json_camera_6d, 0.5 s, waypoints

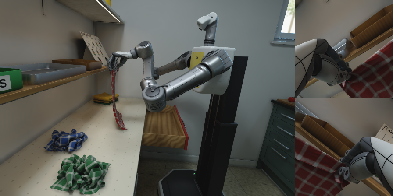R -231 -245 1245, -53 83 17, -84 -48 -24, 0, tips 19 51 131, 26 62 137, 7 58 136, -11 51 131. L -211 -172 979, -53 82 21, 85 50 17, 0, tips 17 -44 134, 26 -53 135, 9 -58 136, -11 -51 132. Base. Camera 1313, 7 -96 -26
{"right": {"position": [-0.231, -0.245, 1.245], "rotation": [0.114, 0.268, -0.957, -0.842, -0.485, -0.236], "gripper": 0.000, "thumb": [0.019, 0.051, 0.131], "index": [0.026, 0.062, 0.137], "middle": [0.007, 0.058, 0.136], "ring": [-0.011, 0.051, 0.131]}, "left": {"position": [-0.211, -0.172, 0.979], "rotation": [-0.038, -0.268, 0.963, 0.849, 0.500, 0.173], "gripper": 0.000, "thumb": [0.017, -0.044, 0.134], "index": [0.026, -0.053, 0.135], "middle": [0.009, -0.058, 0.136], "ring": [-0.011, -0.051, 0.132]}, "base": [0.000, 0.000, 0.000]}

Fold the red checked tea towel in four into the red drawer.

{"right": {"position": [-0.233, -0.244, 1.247], "rotation": [0.108, 0.266, -0.958, -0.843, -0.486, -0.230], "gripper": 0.000, "thumb": [0.022, 0.079, 0.115], "index": [0.020, 0.036, 0.125], "middle": [0.006, 0.046, 0.129], "ring": [-0.011, 0.052, 0.131]}, "left": {"position": [-0.212, -0.169, 0.975], "rotation": [-0.042, -0.264, 0.964, 0.849, 0.499, 0.173], "gripper": 0.000, "thumb": [0.023, -0.082, 0.113], "index": [0.019, -0.033, 0.124], "middle": [0.006, -0.044, 0.129], "ring": [-0.011, -0.051, 0.132]}, "base": [-0.028, -0.008, -0.013]}
